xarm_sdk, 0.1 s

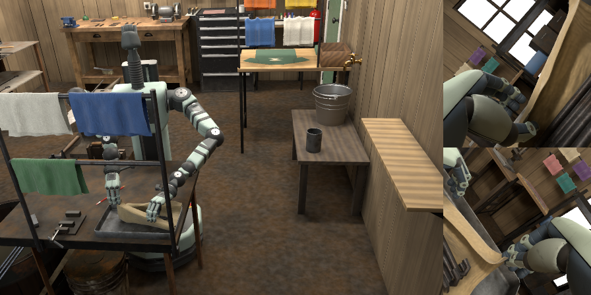R 637 -53 824, 33 3 -94, 94 9 33, 0, tips 11 41 104, 18 43 106, 3 39 106, -10 38 102. L 693 84 768, 55 -30 -78, -68 38 -63, 27, tips 13 -20 104, 17 -60 105, 3 -60 105, -10 -58 102. Base. Camera 1912 309 1724, -88 4 -47, 7 100 -4
right.set_servo_cartesian([636.8, -52.8, 824.3, 160.7, 0.1, 95.3])
right.set_gripper_position(0)
right.move_thumb(11.0, 40.7, 104.1)
right.move_index(18.2, 42.7, 105.7)
right.move_middle(3.3, 38.7, 105.6)
right.move_ring(-10.4, 38.3, 102.4)
left.set_servo_cartesian([692.7, 83.8, 768.2, -141.3, 0.1, -119.1])
left.set_gripper_position(283)
left.move_thumb(12.9, -20.3, 104.3)
left.move_index(17.5, -59.7, 105.0)
left.move_middle(3.2, -59.7, 105.1)
left.move_ring(-10.4, -58.3, 102.4)
base.move(0.0, 0.0, 0.0)

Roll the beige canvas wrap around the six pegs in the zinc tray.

right.set_servo_cartesian([636.8, -52.7, 824.5, 160.7, 0.1, 95.3])
right.move_thumb(17.1, 69.4, 89.1)
right.move_index(15.8, 23.3, 96.5)
right.move_middle(4.5, 30.3, 100.8)
right.move_ring(-10.4, 38.2, 102.4)
left.set_servo_cartesian([693.8, 86.2, 766.1, -141.0, 0.0, -118.6])
left.set_gripper_position(239)
left.move_thumb(13.0, -22.7, 104.2)
left.move_index(17.5, -57.8, 105.1)
left.move_middle(3.2, -57.9, 104.6)
left.move_ring(-10.4, -56.2, 102.4)
base.move(-0.1, 0.1, 0.0)
